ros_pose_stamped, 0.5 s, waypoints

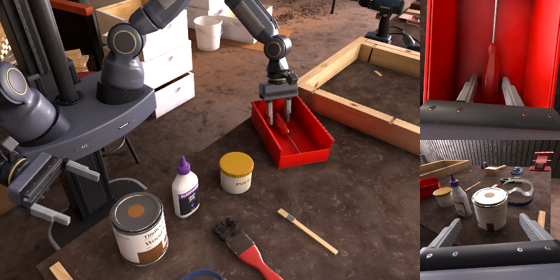R 444 -218 132, 82 47 -31, 50 -87 0, 110. L 518 416 26, 26 -17 -95, -56 -83 0, 46. Camera 973 -369 663, -54 56 -63, 73 69 -2
right_pose: {position: {x: 0.4443, y: -0.2181, z: 0.1321}, orientation: {x: -0.782, y: -0.210, z: -0.567, w: 0.151}}
right_gripper: {position: 0.1100}
left_pose: {position: {x: 0.5182, y: 0.4155, z: 0.0263}, orientation: {x: 0.945, y: -0.286, z: 0.151, w: 0.046}}
left_gripper: {position: 0.0458}

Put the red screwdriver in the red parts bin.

right_pose: {position: {x: 0.4444, y: -0.2183, z: 0.1327}, orientation: {x: -0.782, y: -0.208, z: -0.568, w: 0.153}}
left_pose: {position: {x: 0.5180, y: 0.4159, z: 0.0694}, orientation: {x: 0.946, y: -0.283, z: 0.152, w: 0.046}}
